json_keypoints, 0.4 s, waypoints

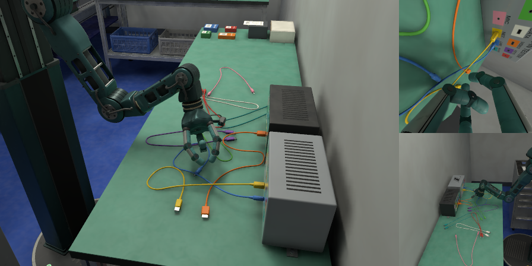R 571 -27 912, 54 -63 -55, 21 -54 82, 24, tips 0 29 106, 14 8 152, -14 8 153. Base. Camera 868 -692 1488, -36 75 -56, 91 42 -1
{"arm": {"points": [505.3, 48.7, 978.1, 565.9, -15.2, 893.7, 575.1, -38.9, 929.7], "thumb": [0.0, 29.2, 106.2], "index": [13.8, 7.9, 152.4], "middle": [-13.8, 8.0, 152.5]}, "base": [0.0, 0.0, 0.000]}

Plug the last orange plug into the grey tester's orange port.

{"arm": {"points": [576.1, -34.2, 979.7, 608.2, -106.4, 886.8, 616.6, -133.0, 920.7], "index": [13.6, 7.7, 152.2], "middle": [-13.4, 7.3, 152.1]}, "base": [0.2, 0.0, 0.000]}
